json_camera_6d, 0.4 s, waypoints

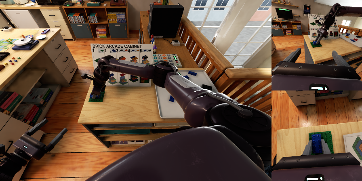R -279 29 707, -46 56 69, -1 -78 62, 30. L -379 167 483, 36 -59 72, 93 29 -23, 110. Base. Head -31 51. Camera 612, 0 -63 -78
{"right": {"position": [-0.279, 0.029, 0.707], "rotation": [-0.887, -0.285, -0.365, -0.006, -0.781, 0.624], "gripper": 0.030}, "left": {"position": [-0.379, 0.167, 0.483], "rotation": [0.072, -0.751, -0.656, 0.930, 0.288, -0.228], "gripper": 0.110}, "base": [0.000, 0.000, 0.000], "head": [-0.534, 0.892]}

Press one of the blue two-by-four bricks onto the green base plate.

{"right": {"position": [-0.276, 0.029, 0.707], "rotation": [-0.887, -0.285, -0.364, -0.006, -0.781, 0.625], "gripper": 0.000}, "left": {"position": [-0.378, 0.167, 0.483], "rotation": [0.073, -0.751, -0.656, 0.930, 0.289, -0.227], "gripper": 0.110}, "base": [0.000, 0.000, 0.000], "head": [-0.532, 0.892]}
